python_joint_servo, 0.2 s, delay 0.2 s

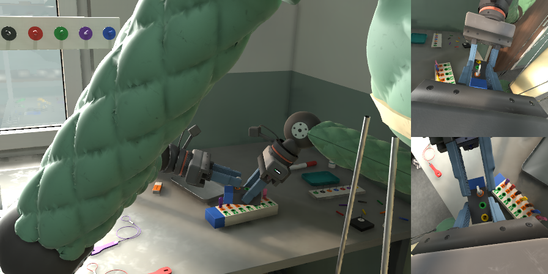R joints 11 14 -46 105 33 -71 -26, 570 142 882, 15 56 -82, 96 -26 0, 40. L joints 8 35 -27 92 110 -81 87, 585 168 917, -26 -93 -26, -96 27 0, 30. Torso joints 945. Camera -292 443 1336, 92 -21 -32, -21 -98 3
right.servo_j([0.201, 0.238, -0.808, 1.838, 0.576, -1.234, -0.461])
right.gripper.move(0.040)
left.servo_j([0.146, 0.603, -0.466, 1.613, 1.920, -1.413, 1.514])
left.gripper.move(0.030)
torso.move(0.945)

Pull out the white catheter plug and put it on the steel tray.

right.gripper.move(0.000)
left.servo_j([0.145, 0.601, -0.465, 1.614, 1.920, -1.411, 1.506])
left.gripper.move(0.000)
